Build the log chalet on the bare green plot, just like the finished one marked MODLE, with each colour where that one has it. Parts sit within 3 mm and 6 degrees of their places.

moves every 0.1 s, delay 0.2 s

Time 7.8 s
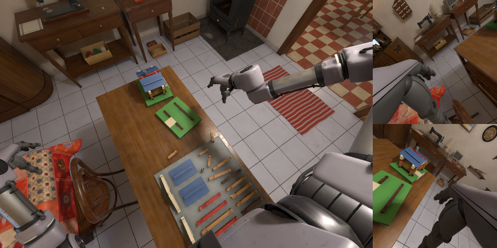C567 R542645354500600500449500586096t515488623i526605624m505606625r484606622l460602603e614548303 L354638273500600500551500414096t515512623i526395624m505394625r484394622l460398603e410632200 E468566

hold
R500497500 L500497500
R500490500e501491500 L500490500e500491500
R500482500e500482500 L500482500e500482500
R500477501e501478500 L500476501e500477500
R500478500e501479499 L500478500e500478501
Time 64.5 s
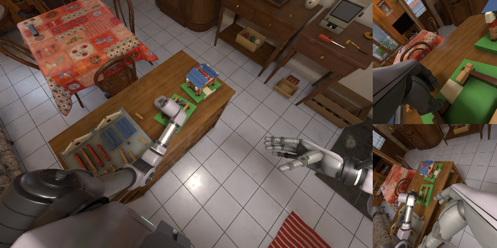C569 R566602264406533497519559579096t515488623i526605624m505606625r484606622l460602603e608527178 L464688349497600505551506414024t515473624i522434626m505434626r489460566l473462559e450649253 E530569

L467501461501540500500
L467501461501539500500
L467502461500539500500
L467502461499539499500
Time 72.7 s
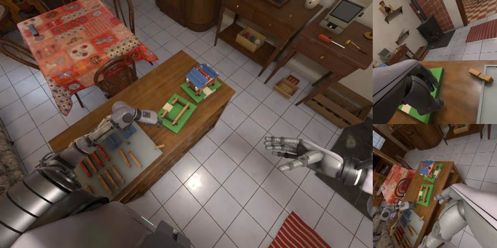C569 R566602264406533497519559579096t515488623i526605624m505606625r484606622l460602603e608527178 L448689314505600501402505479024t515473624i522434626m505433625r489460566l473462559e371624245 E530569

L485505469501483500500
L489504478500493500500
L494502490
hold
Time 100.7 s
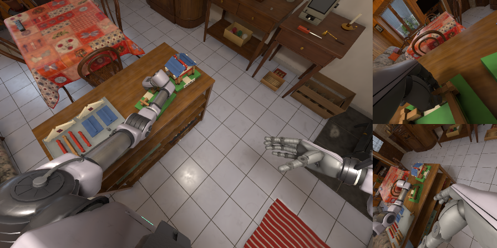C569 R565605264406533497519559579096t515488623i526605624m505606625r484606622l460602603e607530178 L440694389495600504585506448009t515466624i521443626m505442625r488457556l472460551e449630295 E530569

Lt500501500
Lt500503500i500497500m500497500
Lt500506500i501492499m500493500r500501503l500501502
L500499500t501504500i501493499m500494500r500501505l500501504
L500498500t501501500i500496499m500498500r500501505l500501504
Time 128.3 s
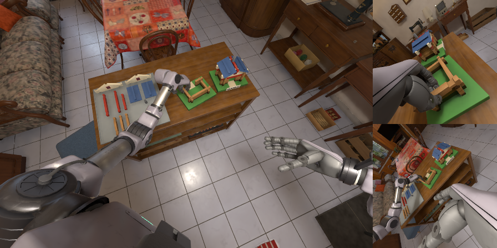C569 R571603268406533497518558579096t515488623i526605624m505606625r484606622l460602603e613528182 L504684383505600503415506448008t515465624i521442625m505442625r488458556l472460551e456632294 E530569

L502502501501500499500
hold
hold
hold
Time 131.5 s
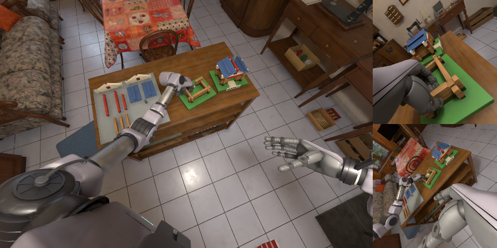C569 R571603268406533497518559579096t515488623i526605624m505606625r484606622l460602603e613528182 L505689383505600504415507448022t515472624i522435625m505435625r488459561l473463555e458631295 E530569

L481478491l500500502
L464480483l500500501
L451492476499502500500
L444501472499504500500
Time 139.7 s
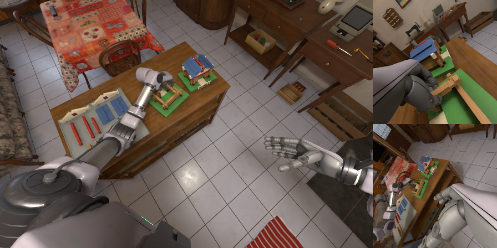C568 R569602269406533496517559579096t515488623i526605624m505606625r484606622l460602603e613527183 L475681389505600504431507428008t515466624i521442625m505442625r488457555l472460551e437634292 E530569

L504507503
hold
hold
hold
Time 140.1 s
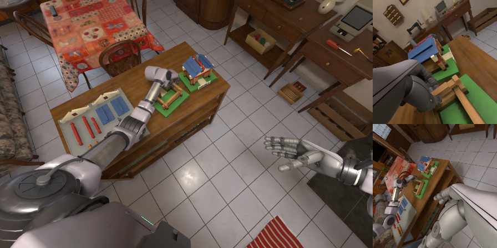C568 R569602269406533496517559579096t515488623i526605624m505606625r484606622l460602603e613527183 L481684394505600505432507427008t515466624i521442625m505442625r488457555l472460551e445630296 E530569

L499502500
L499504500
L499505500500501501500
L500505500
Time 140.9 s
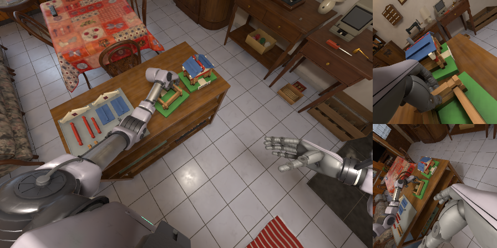C568 R569602269406533496517559579096t515488623i526605624m505606625r484606622l460602603e613527183 L481687394504600505432506427008t515466624i521442625m505442625r488457555l472460551e446630296 E530569

L500504500
L500502500
hold
hold
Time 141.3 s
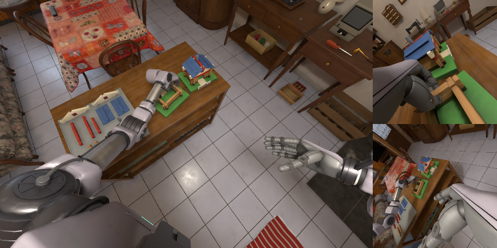C568 R569602269406533496517559579096t515488623i526605624m505606625r484606622l460602603e613527183 L481689394504600505432507427009t515466624i521442625m505442625r488457555l472460551e446630297 E530569

Lt502483494i499509497m500508497
Lt500496499i500502499m500502499
Lt500501500i500499500m500499500
hold
Li500499500m500499500
Lt500501500
Lt500503500i500497500m500497500
L500499500t500505500i501495500m500494500r500502504l500501503
L500498500r500503506l500501504
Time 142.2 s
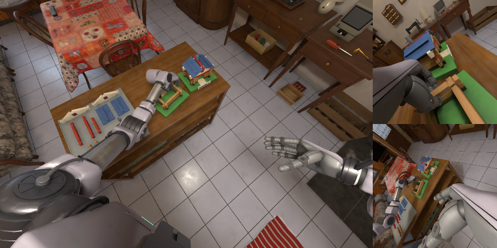C568 R569602269406533496517559579096t515488623i526605624m505606625r484606622l460602603e613527183 L481689394504600505432506427013t514468624i522440625m505440625r488457555l472460551e446630297 E530569

L500495500t501501500i500498500m500498500r500502508l500501505
L499488500t501501500i500498500m500498500l500501504
L495480498500499500500m500499500r500500504l500501504
L480476491500494500500
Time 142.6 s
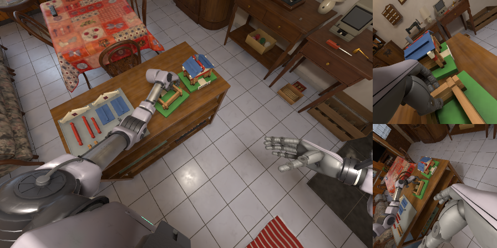C568 R569602269406533496517559579096t515488623i526605624m505606625r484606622l460602603e613527183 L481688394504600505432506427022t515472624i522435625m505435625r489460562l473461555e446630296 E530569

L463478482500488500500
L449488475500477500500r500500501
L443498472500466500500
L441504471499461499500
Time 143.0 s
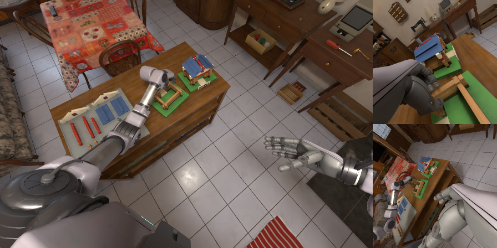C568 R569602269406533496517559579096t515488623i526605624m505606625r484606622l460602603e613527183 L472679390503600506439507421024t515473624i522434625m505434625r489460565l473462559e437636290 E530569

L439506472500460499500
L439507472500460500500
L440507471500460501500
L440506472500459501500
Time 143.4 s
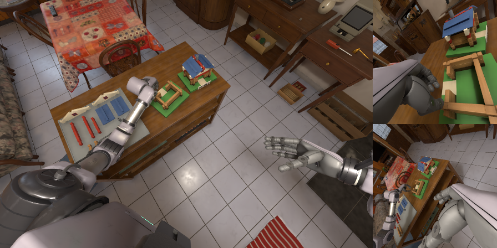C568 R569602269406533496517559579096t515488623i526605624m505606625r484606622l460602603e613527183 L447679377501600507489507401024t515473624i522434625m505434625r489460566l473462559e418643273 E530569

L440507473500460500500
L439507472500460500500
L439507472500460501500
L439507472499459501500
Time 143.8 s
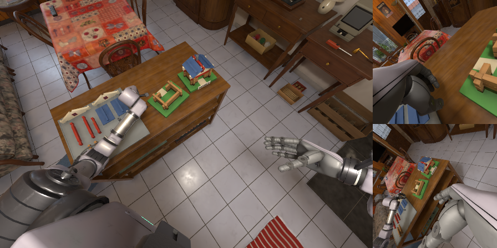C568 R569602269406533496517559579096t515488623i526605624m505606625r484606622l460602603e613527183 L421682364497600506547507412024t515473624i522434625m505434625r489460566l473462559e404641263 E530569

L439507472499459501500
L440506472500460501500
L440506472500461501500
L439506472499461500500
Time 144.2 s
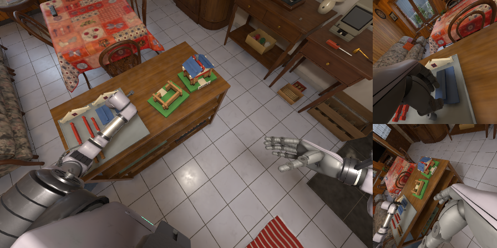C568 R569602269406533496517559579096t515488623i526605624m505606625r484606622l460602603e613527183 L395685352494600503589506455024t515473624i522434625m505434625r489460566l473462559e391635261 E530569

L439506473499460500500
L440506473499460501500
L440506472499461501500
L444508474499469500500
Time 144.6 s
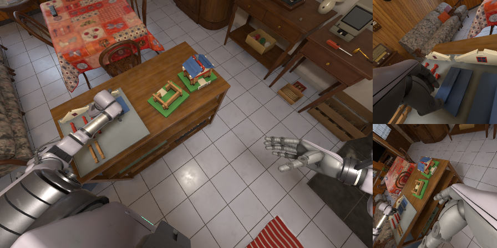C568 R569602269406533496517559579096t515488623i526605624m505606625r484606622l460602603e613527183 L369687339494600500599506513024t515473624i522434625m505434625r489460566l473462559e379623264 E530569

L452510478500479500500
L469513484500489501500
L483514491499496501500
L494509497
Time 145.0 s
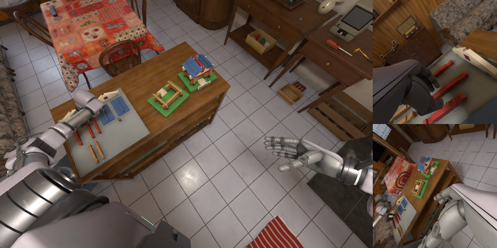C568 R569602269406533496517559579096t515488623i526605624m505606625r484606622l460602603e613527183 L343692326494600496581507558024t515473624i522434625m505434625r489460566l473462559e372614267 E530569

L499503499500500500500
hold
hold
L499505501
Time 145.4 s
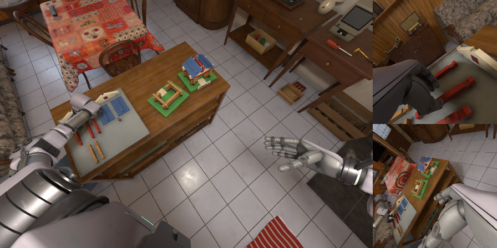C568 R569602269406533496517559579096t515488623i526605624m505606625r484606622l460602603e613527183 L340695325494600496580507560024t515473624i522434625m505434625r489460566l473462559e374616267 E530569

L499510501
L501515501
L501516501
L501512500
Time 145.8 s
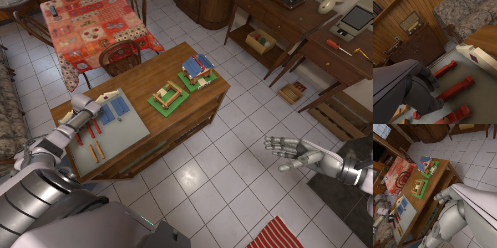C568 R569602269406533496517559579096t515488623i526605624m505606625r484606622l460602603e613527183 L340697325494600496580507560024t515473624i522434625m505434625r489460566l473462559e376618268 E530569

L500508499t500499500i500501500m500502500
L499504500t500496500i500504500m500505500
hold
Lt500496500i500504500m500505500
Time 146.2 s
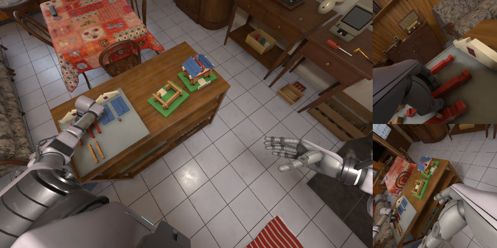C568 R569602269406533496517559579096t515488623i526605624m505606625r484606622l460602603e613527183 L340703325494600496580507560023t515473624i522434625m505434625r489460566l473462559e381623269 E530569

Lt500497500i500504500m500505500
Lt500497500i500504500m500505500
Lt500501500i500504500m500501500
Li500505500
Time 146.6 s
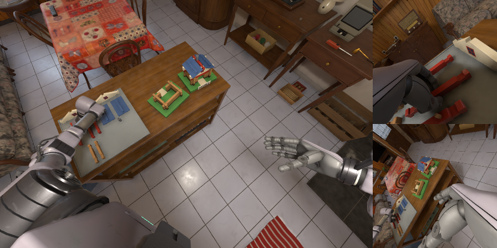C568 R569602269406533496517559579096t515488623i526605624m505606625r484606622l460602603e613527183 L340703325494600496580507560013t515468624i522440625m505441626r489460566l473462559e381623269 E530569

L500498500t500499500i500501500m500502499
L500489500t501487496i500504498m500506497r500500499l500500499
L503479502t502476492i499508496m500511495r500500497l500500497
L513467508500503500500t503471489i499512495m500513494
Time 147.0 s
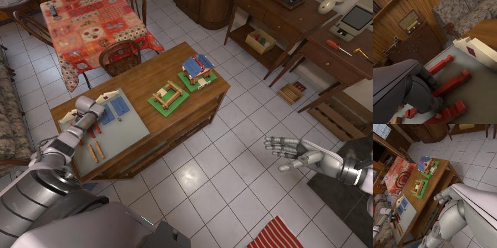C568 R569602269406533496517559579096t515488623i526605624m505606625r484606622l460602603e613527183 L340702325494600496580507560012t515469624i521442625m505442625r489460566l473462559e380622268 E530569

L526462514500506500500t503473489i499513495r500500497l500500498
L540469520500512500500m500514493r500500497l500500498
L552480526499517499500r500500497l500500498
L558489529499520499500i499514494r500500497l500500498
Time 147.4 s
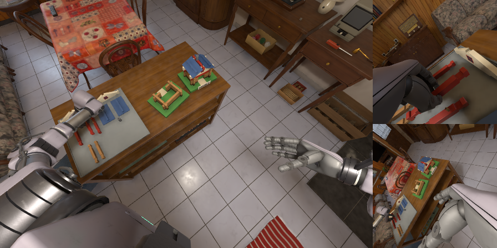C568 R569602269406533496517559579096t515488623i526605624m505606625r484606622l460602603e613527183 L346690329493600497583507556008t515466624i521442625m505443625r489460563l473462556e373614268 E530569

L559493531500521500500
L559495530500521500500t502475489r500499497l500499498
L560496530500521500500
L560495531501521500500
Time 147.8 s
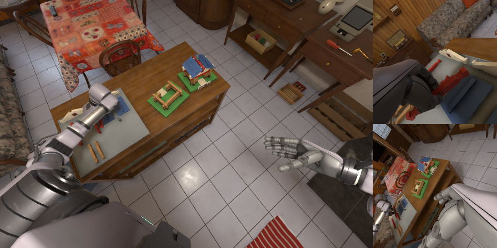C568 R569602269406533496517559579096t515488623i526605624m505606625r484606622l460602603e613527184 L372683342493600498596507527008t516466624i521442625m505443625r489460559l473462554e388629270 E530569

L559495530501521500500r500499499l500499498
L558496530500521500500
L559496530500521500500
L559495530501521500500
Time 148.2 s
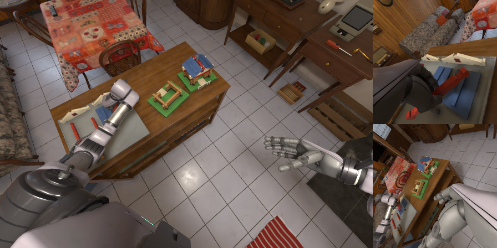C568 R569602269406533496517559579096t515488623i526605624m505606625r484606622l460602603e613527184 L398681356493600500600507495008t515466624i521442625m505443625r488458557l472461551e411640275 E530569

L558495530501521500500
L558495530500521499500
L559495530500521499500
L557496529501520500500
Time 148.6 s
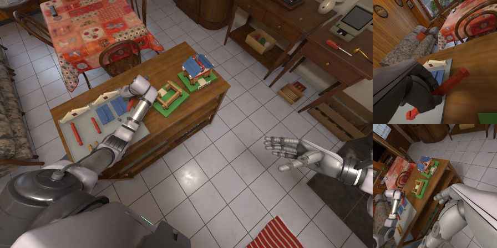C568 R569602269406533496517559579096t515488623i526605624m505606625r484606622l460602603e613527184 L420679368493600502594508468008t515466624i521442625m505443625r488458556l472460551e428642279 E530569

L556497528501520500500
L553499527501516499500
L546504524500510499500
L531511516500505499500
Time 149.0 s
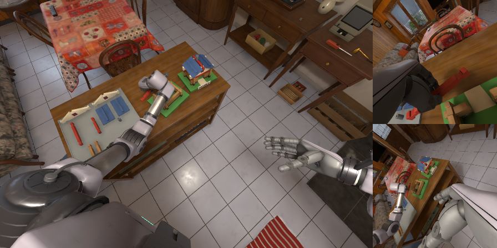C568 R569602269406533496517559579096t515488623i526605624m505606625r484606622l460602603e613527184 L449677383494600504578507438008t515466624i521442625m505443625r488458556l472460551e451637287 E530569

L515514508
L503511502
hold
hold
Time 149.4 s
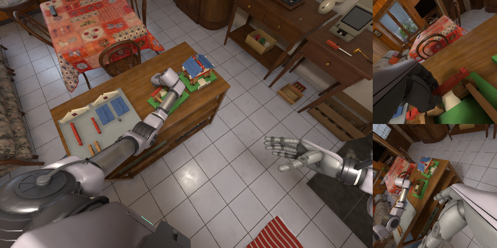C568 R569602269406533496517559579096t515488623i526605624m505606625r484606622l460602603e613527183 L461681389495600504573507432008t515466624i521442625m505443625r488458556l472460551e458632291 E530569

hold
L500500500
L500500500500501500500
L500502500499502501500
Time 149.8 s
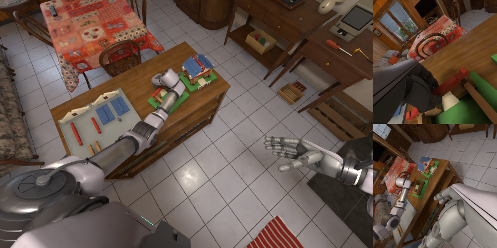C568 R569602269406533496517559579096t515488623i526605624m505606625r484606622l460602603e613527183 L461682389495600505574507433008t515466624i521442625m505443625r488458556l472460551e458632291 E530569

L500505500497503501500
L501505501
L500505501499501500500
L500506500
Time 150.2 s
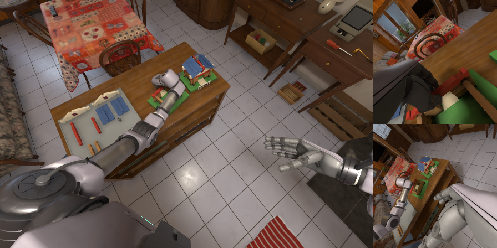C568 R569602269406533496517559579096t515488623i526605624m505606625r484606622l460602603e613527183 L461683389494600502571506430008t515466624i521442625m505443625r488458556l472460551e458632292 E530569

L500505500
L500505500
L500505500
hold
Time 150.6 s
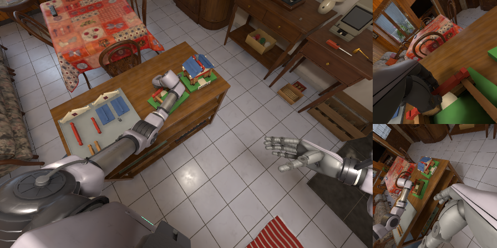C568 R569602269406533496517559579096t515488623i526605624m505606625r484606622l460602603e613527183 L461686389494600502571505430008t515466624i521442625m505443625r488458556l472460551e458631292 E530569

hold
Lt503477491i499512495m500513494r500499499l500499500
Lt501489497i500506498m500506497
Lt500501500i500499500m500500501r500501500l500501500
